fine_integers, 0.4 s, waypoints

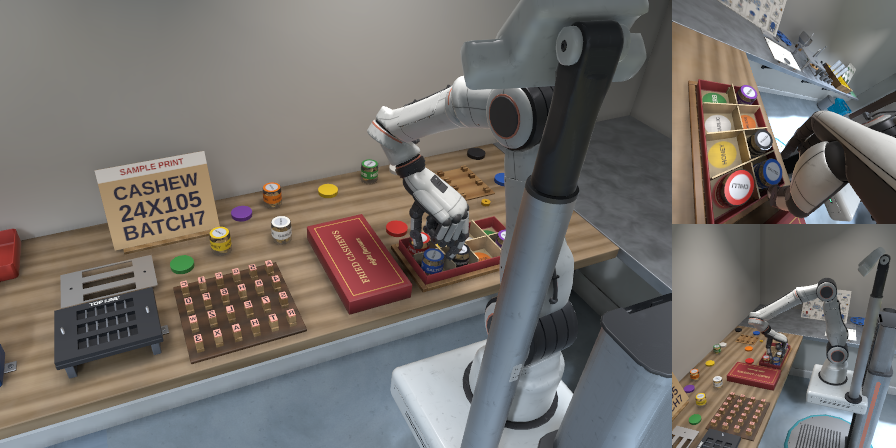R 417 -32 86, -6 10 -99, -75 -66 -2, 33, tips 19 29 176, 21 104 178, 9 63 91, -14 60 81, -31 59 73. Camera -435 537 914, 74 -29 -61, -35 -93 1
41667,-3170,8633,-28033,12595,1544,3350,1950,2872,17624,2096,10390,17828,874,6314,9142,-1447,5956,8058,-3143,5866,7308

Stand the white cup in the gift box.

41640,-3159,10828,-28045,12610,1550,3308,2051,2881,17626,2101,10410,17826,874,6111,10215,-1406,5710,8889,-3000,5548,8406
